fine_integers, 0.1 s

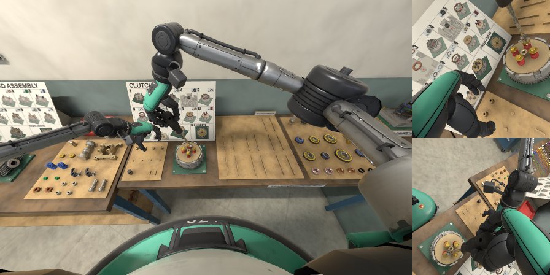R 404 94 284, 12 -26 -96, -25 92 -29, 25, tips 15 27 124, 20 66 125, 4 68 126, -13 60 122, -27 62 109. L 446 216 113, -2 0 -100, -80 60 1, 60, tips 15 -9 124, 23 -84 126, 6 -84 125, -10 -41 66, -21 -39 59. Base. Head -3 51. Camera 80 -4 595, 62 -3 -78, -5 -100 0
40369,9426,28422,-4115,29949,-4285,2480,1470,2698,12367,2037,6569,12494,389,6787,12550,-1251,6042,12186,-2748,6228,10885,44609,21594,11343,13984,-27956,-50,6000,1489,-919,12438,2321,-8431,12576,639,-8407,12504,-961,-4052,6557,-2147,-3863,5937,0,0,0,-514,8884

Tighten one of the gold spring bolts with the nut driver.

40584,9160,28069,-4126,29942,-4299,985,1838,5911,11108,1983,4605,11796,470,5335,11978,-1254,6126,12190,-2739,6271,10888,44599,21604,11349,13986,-27957,-48,6008,1500,-875,12427,2315,-8437,12566,637,-8395,12506,-964,-4029,6584,-2135,-3912,5920,9,10,2,-526,8859
